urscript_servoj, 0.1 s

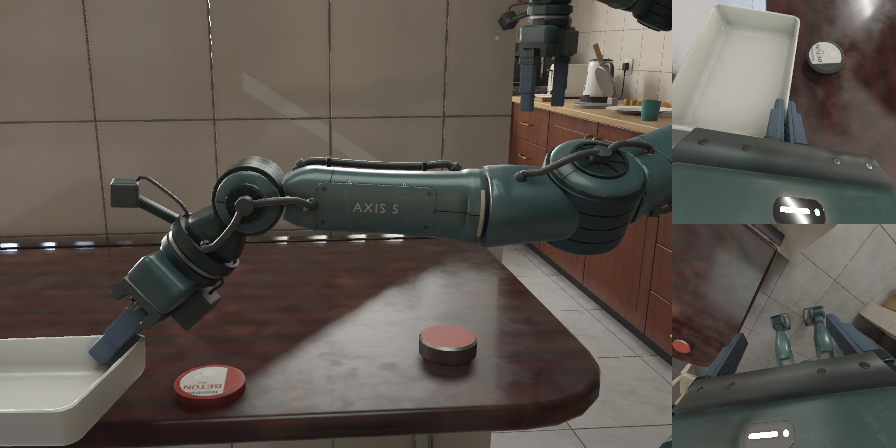R joints 117 7 -90 82 116 -97 76, 415 36 1077, 0 0 -100, 0 -100 0, 110. L joints 51 67 -28 37 62 -49 -11, 492 807 890, 54 43 -72, 52 -85 -12, 3. Torso joints 326. Camera -50 1094 1165, 64 -73 -26, -75 -66 -1
servoj([2.0405, 0.1260, -1.5734, 1.4289, 2.0266, -1.6880, 1.3307]) # right
rq_move(0) # right
servoj([0.8834, 1.1769, -0.4810, 0.6379, 1.0848, -0.8543, -0.1964]) # left
rq_move(247) # left
set_torso([0.326])

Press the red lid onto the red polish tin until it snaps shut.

servoj([2.0409, 0.1270, -1.5730, 1.4310, 2.0268, -1.6876, 1.3315]) # right
servoj([0.8745, 1.1490, -0.4805, 0.6107, 1.0803, -0.8172, -0.2047]) # left
rq_move(255) # left
